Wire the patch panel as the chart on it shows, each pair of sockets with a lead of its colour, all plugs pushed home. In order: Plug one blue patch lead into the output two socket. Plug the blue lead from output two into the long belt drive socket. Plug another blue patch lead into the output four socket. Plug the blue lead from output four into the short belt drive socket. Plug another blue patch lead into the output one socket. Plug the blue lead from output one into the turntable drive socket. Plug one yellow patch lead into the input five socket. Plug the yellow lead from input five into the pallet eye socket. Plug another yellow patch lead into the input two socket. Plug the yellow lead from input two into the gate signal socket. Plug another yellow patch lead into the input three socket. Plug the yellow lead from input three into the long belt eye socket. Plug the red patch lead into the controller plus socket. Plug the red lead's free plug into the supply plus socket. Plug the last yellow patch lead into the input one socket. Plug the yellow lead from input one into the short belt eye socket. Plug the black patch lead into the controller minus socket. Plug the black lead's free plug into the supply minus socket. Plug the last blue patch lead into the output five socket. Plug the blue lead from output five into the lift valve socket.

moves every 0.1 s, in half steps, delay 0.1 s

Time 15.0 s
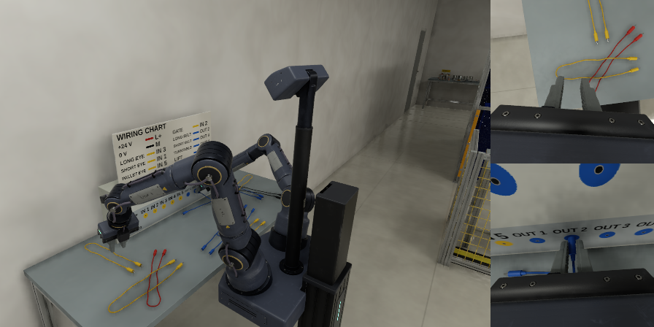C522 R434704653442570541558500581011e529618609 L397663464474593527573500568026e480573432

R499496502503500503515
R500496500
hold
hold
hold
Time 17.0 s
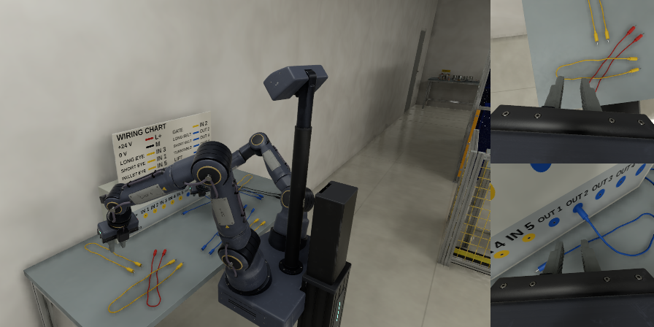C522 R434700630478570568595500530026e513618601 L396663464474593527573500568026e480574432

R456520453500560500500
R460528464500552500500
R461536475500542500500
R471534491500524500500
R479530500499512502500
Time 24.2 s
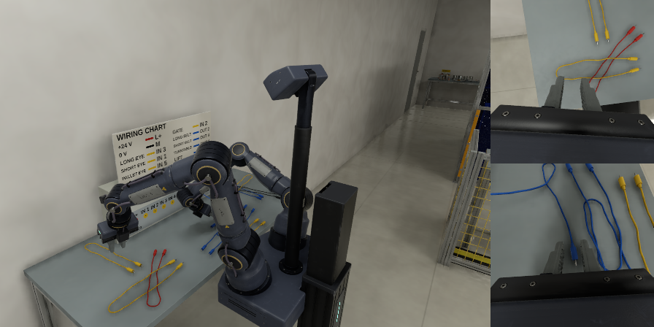C522 R462706591544571556579500438025e496623589 L396663464474593527573500568026e480573432

hold
R502500504500490500500
R500500506500480500500
R501498508500468500500
R499498510500458500500
R500498513500448500500
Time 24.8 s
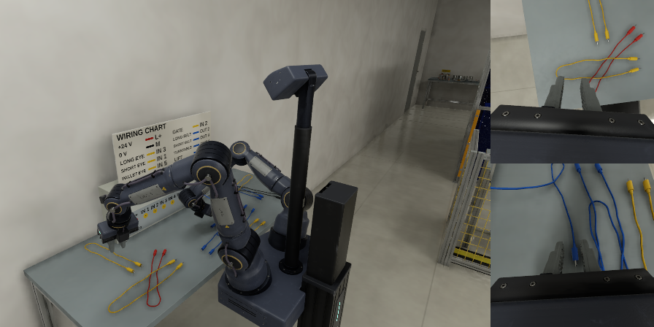C522 R462706592534570562588500452025e498620589 L396663464474593527573500568026e480573432

R498498512499440502500
R498498512499438502500
R499498510500438500500e542472522
R498498509500436500500e546476523
R496498507500436500500e550476524
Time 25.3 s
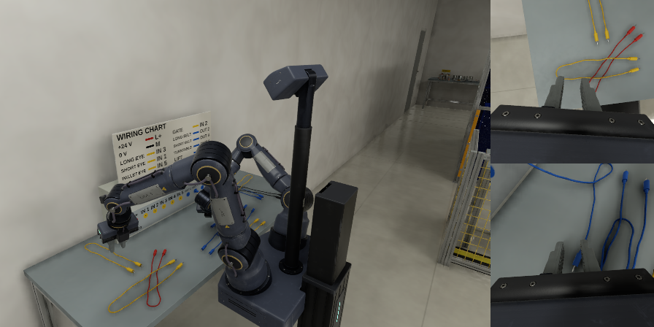C522 R461706595498571571600500503025e508612594 L396663464474593527573500568026e480573432

R498496506500436500500
R498496506500436500500
R499498504500436500500
R500498503500438500500
R500498500499436502500e576482525
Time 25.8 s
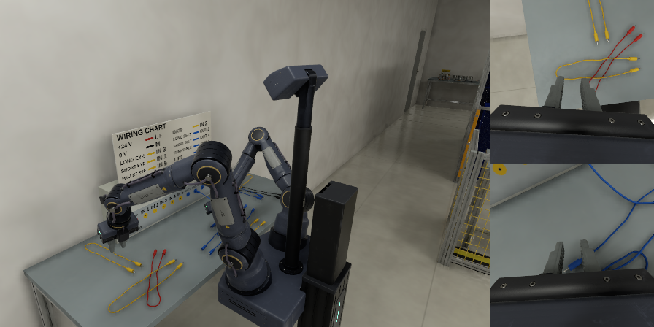C522 R460705597460571558582499557025e524605599 L396663464474593527573500568026e480573432

R500498500499436502500
R500498500500436500500
R501498498500438500500
R503498500499436502500e580502520
R504496498499436502500
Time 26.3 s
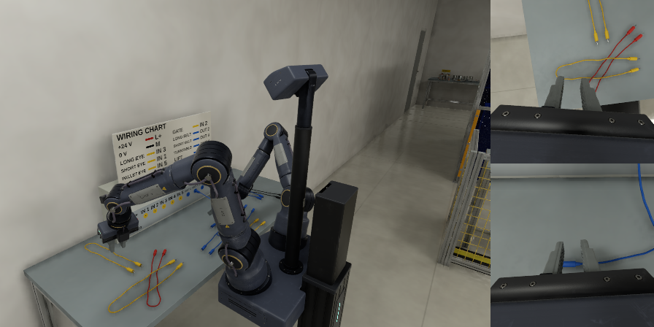C522 R459705596435571527538500592025e543603604 L396663464474593527573500568026e480573432

R507498498500436500500
R507496498500436500500
R508498496500436500500
R510498498499436502500
R511498496499436502500e535548527
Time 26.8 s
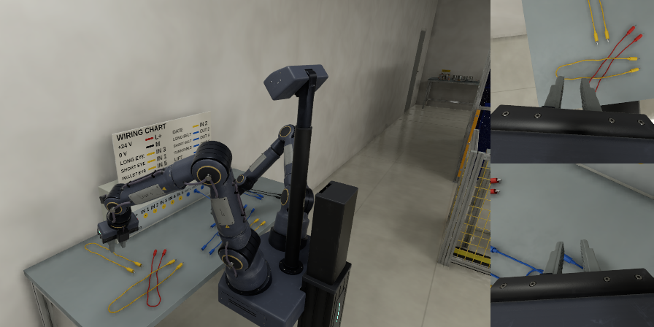C522 R461705596431571488482499598025e559610610 L397663464474593527573500568026e480573432

R513498497500436500500e515544523
R511498496500436500500
R514500496498440499500
R511508493498450499500
R505514488500460500500
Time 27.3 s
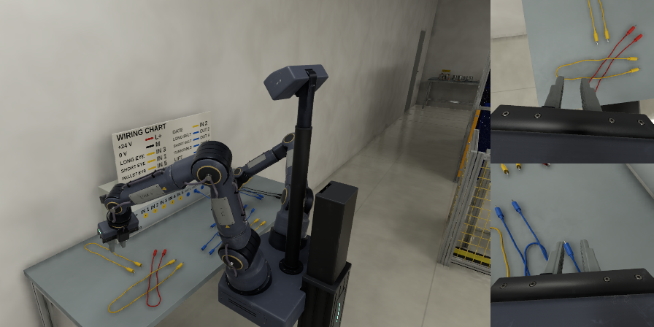C522 R464705596447571453433500575025e559621615 L397663464474593527573500568026e480573432

R499522486500472500500
R496524486500484500500
R496520489
R496512492
R498504496500500500500
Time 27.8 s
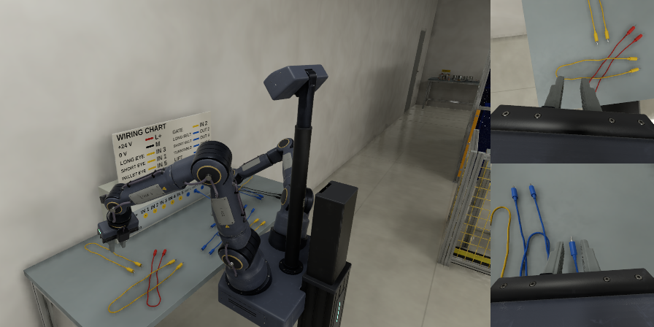C522 R463710593456571444421500562025e554626617 L397663464474593527573500568026e480573432

hold
hold
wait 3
R500498497
hold
hold
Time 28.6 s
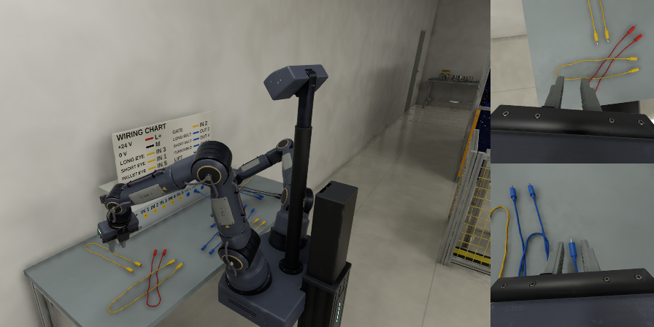C522 R463711593457571444421500561025e554627617 L397663464474593527573500568026e480573432

hold
R500510497500494500500
R500524494500488500500
R498536493500486500500
R500542494500488500500
R501538496500492500500
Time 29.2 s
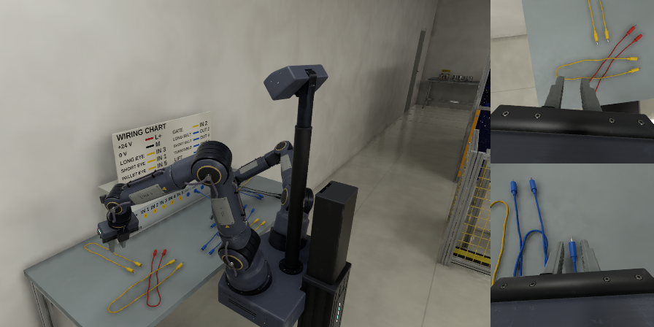C522 R462716592461571441417500555025e550633619 L396663464474593527573500568026e480573432

R501526498
R501512498
hold
hold
R500498500500500500474
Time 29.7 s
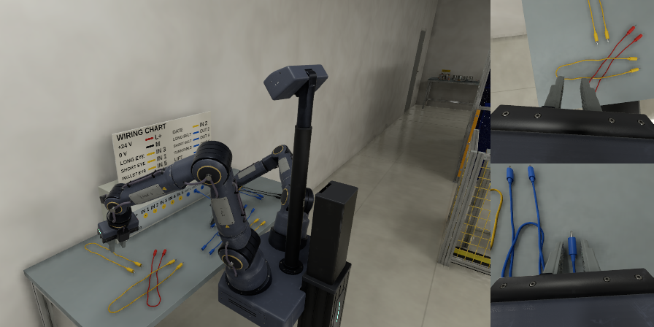C522 R462721591462571440415500553025e549636619 L397663464474593527573500568026e480573432

hold
hold
hold
hold
hold
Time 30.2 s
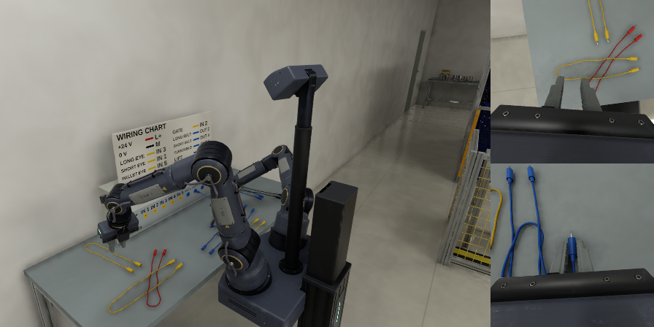C522 R462721592462571440415500553012e549636619 L397663464474593527573500568026e480573432

hold
hold
R501480498
R502460501502502501500
R498442506502508501500
R495438512500518500500
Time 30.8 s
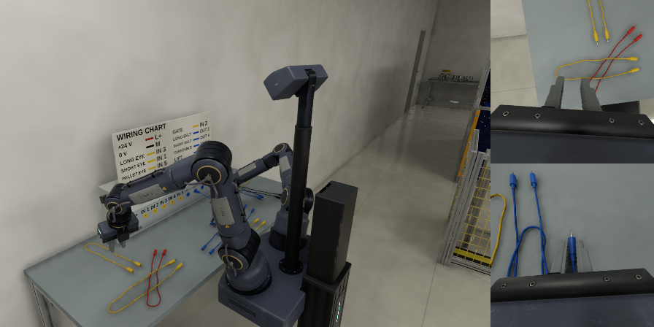C522 R462714592461571441417500555011e551630618 L397663464474593527573500568026e480573432

R489448522498530499500
R486458530499542502500
R483464538499552502500
R481464544500558500500
R480464549500564500500
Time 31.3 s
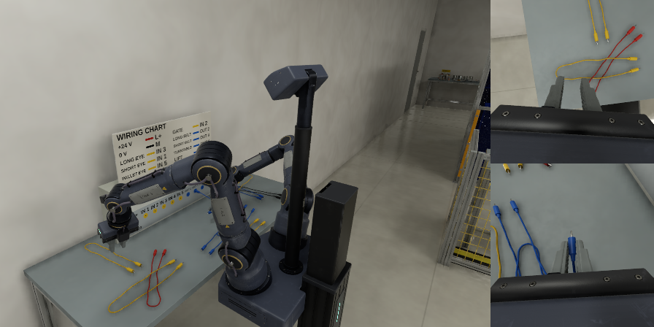C522 R458703601442571460444500583011e557619614 L397663464474593527573500568026e480573432

R480466549500564500500
R484466550500562500500
R484464550502562501500
R486464551502564501500
R487464549500564500500
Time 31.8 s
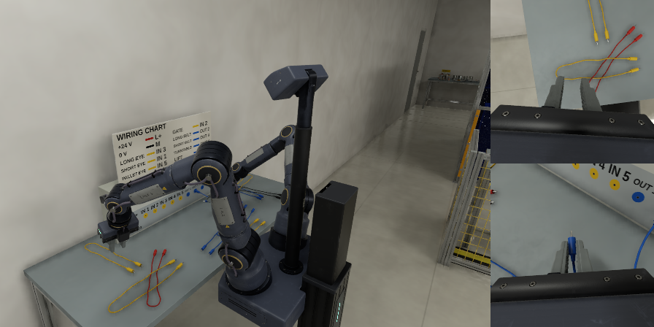C522 R453695614429570498497500600011e554603605 L397663464474593527573500568026e480573432

R487464549501562498500
R489464548501560498500
R484464550500556500500
R479466550500550500500
R465468554501540498500
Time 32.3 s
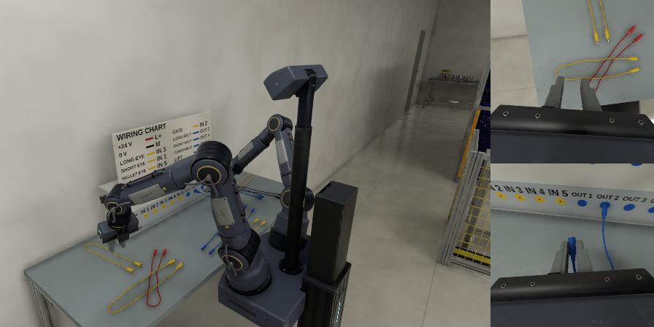C522 R449686627437571532546501589011e535587586 L397663464474593527573501568026e480573432

R455470551501528498500
R457476539501514498500
R467482527500506500500
R482490516
R491496508
